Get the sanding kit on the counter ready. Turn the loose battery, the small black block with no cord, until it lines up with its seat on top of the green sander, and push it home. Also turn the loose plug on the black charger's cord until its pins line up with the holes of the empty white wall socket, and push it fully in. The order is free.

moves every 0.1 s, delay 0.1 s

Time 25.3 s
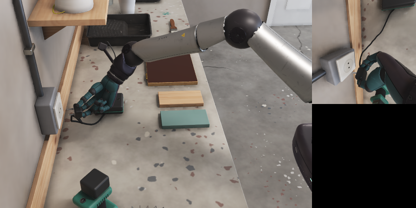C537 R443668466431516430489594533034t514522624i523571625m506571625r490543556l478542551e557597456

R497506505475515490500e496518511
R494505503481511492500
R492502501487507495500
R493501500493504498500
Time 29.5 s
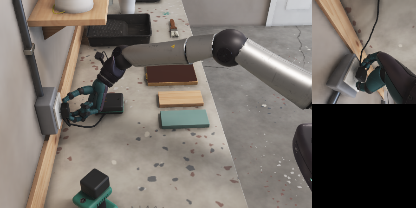C537 R434671469418505443506600501051t515514624i524579625m507583625r490540562l478539556e551611458

R515498497500512501500t500512500i500488500m500488500
R511499495500517502500t500497500i499499500m500488500e514468494
R509499494501520502500i499501499m500488500
R508500493501522503500t500504499i499496499m500498499
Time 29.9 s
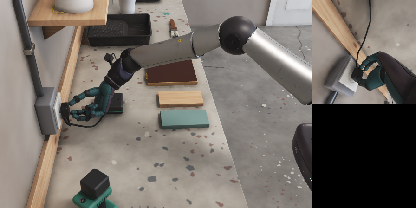C537 R438670468411503455504600500029t515524625i524568626m507566626r490540566l479539560e556598456

R507500493501522502500t502521495i499488497m499498497r500500498l500500498
R506500493500521502500t500505500i500496500m500497500r500499500l500500499
R505500494500517501500t500504501i501498501m500497501r500500501l500499500
R504500496500513501500t499497502i501500501m500498501r500500501l500500501
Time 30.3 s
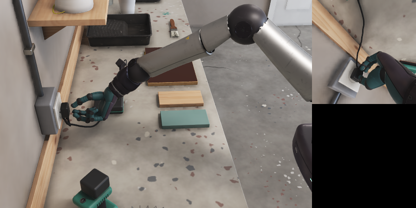C537 R439671467403501475501600500012t516535622i523561624m506562624r490540565l479539559e559592454

R501500497501508501500t500502500i500497500m500498500
R498500498i500499500m500499500
R497500499t501514495i499494498m500493497r500500498l501500498
Rt500503500i500497500m500499500r499500500l501500500
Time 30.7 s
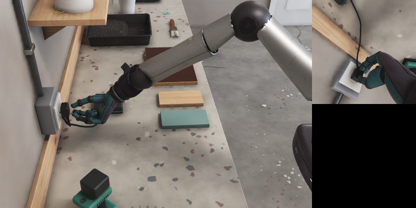C537 R439671467401500486500600500012t515533624i524561625m506559625r490540566l478539560e560590453

Rt501507498i499496499m500497499r500500499l500500499
Rt501513495i499493498m499493497r500501498l500501498
Rt500500501i500499500m500499500r501500500l500500501
Rt500507498i500496499m500496499r500500499l500500499
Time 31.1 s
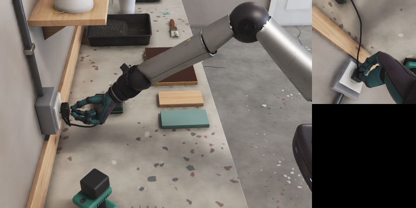C537 R438671467401500487500600500000t516542621i523556624m506555623r490540565l479539558e559591452

Rt499492503i501503501m501504502r500500502l500499502
R501498499500502500500t499492502i501503501m500505502
R500498499500503500500t499492503m500505502
R499497499500505500500
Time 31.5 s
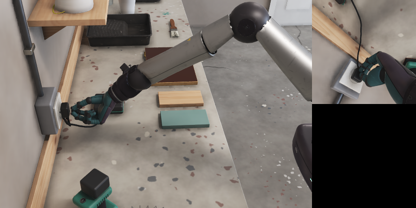C537 R438671467401500487500600500002t515540623i524557624m506556624r490540565l478539559e559591452

R498497499500505500500
R498497498500505500500
R497497498500505500500
R495498499
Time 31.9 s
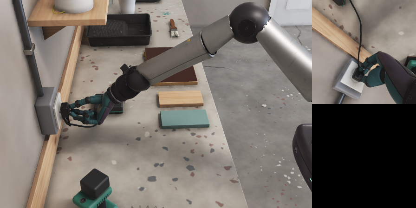C537 R437670467400500493500600501007t515536625i524558625m506558625r490540566l478539560e558590450

R491498499t501499500
R487499499
R484499499
R481499498
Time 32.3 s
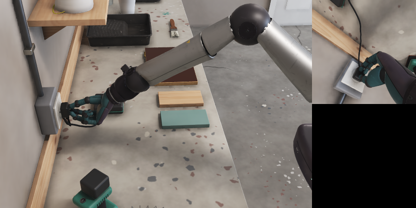C537 R437670467400501495501600501007t514536624i524558625m506558624r490540566l478539560e557590448

R479499498
R481499497t503499501i500501501m501502502
Rt504498501
hold
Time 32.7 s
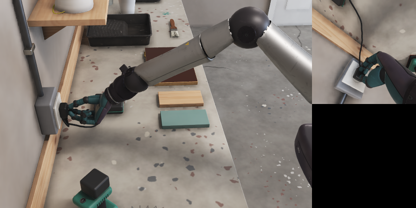C537 R436670467400500495500600500006t513537623i524558625m506558625r490540566l478539560e556592446

Rt505498501
Rt506498501i500502501
R497502500500500500500t506498502m500503502
Rt507498502
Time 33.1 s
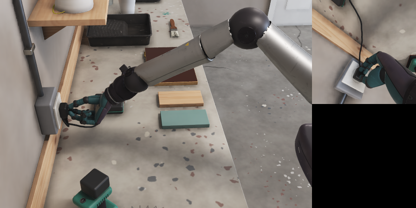C537 R436670467400501496500600501006t513536624i524557625m507557625r490540566l478539560e556592446

R497502501i500503501
Rt507498501m500504501
R495500500
Rt507499500
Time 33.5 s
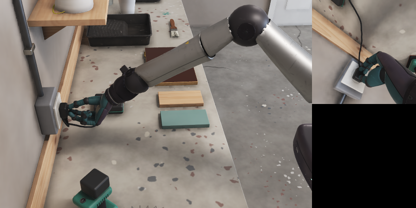C537 R436670467400500495500600501009t514535625i523559626m506558626r490540566l478539560e557591448

R497500501
R498500501
R500500501t507499501
R500499500
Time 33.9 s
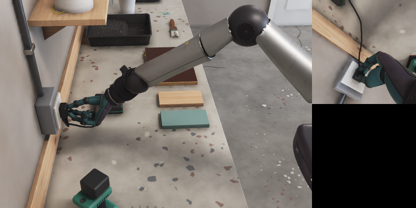C537 R436671466400501495500600501010t516534625i523559626m506559626r490540566l478539560e557591448

R501499500t505500501
R501498500i500499499m500501500
R502498500t504499500i500500499m500502500
R508498501t503497499i500502499
R517498502500500499500t500497499i500501500m500500499
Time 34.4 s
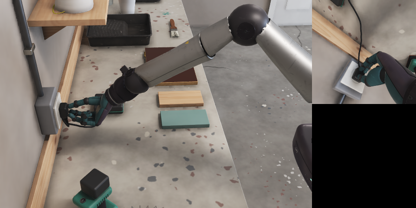C537 R436671466400501495501600501010t519535625i523559625m506561626r490540566l478539560e557590448

R533494502500500495500t496487499i500513500m500511499
R547488503501500490500t495484500i500516501m500515500
R557482503501500486500i500514500
R561478504501500482500i500507500
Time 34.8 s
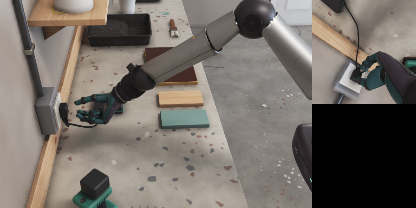C537 R444669467400505495505600501031t517524624i524570625m506570625r490540566l478539560e562584447

R555479505501500483500
R544483505501501486500
R528489504501501490500
R515494502
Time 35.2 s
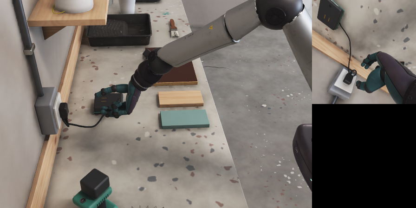C537 R462664468403522495522598502045t516517625i524577625m506577626r490540566l478539560e569572434

hold
hold
hold
hold
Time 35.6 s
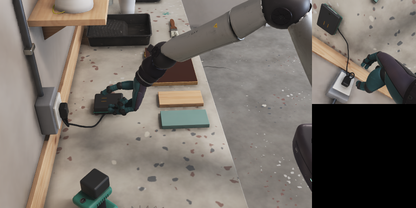C537 R465663468404527496527596502045t515516625i524577625m506577626r490540566l478539560e570571431

hold
hold
hold
hold
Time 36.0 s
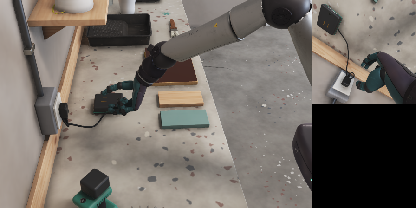C537 R465663468404527496527596502045t515516625i524577625m506577626r490540566l478539560e570571430

hold
hold
hold
hold
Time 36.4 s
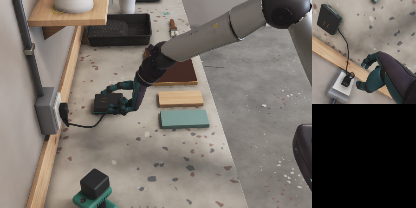C537 R465663468404527496527596502045t515516625i524577625m506577626r490540566l478539560e570571430

done
